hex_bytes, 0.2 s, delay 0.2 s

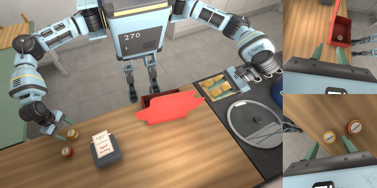R -432 715 269, 21 98 -5, -21 0 -98, 76. L 294 567 376, -68 72 -13, -20 -1 98, 44. Base. Camera 1629, -5 83 56, 100 6 0

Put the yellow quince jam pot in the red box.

7FB7FE89E800800800500800800800800800800992800800800
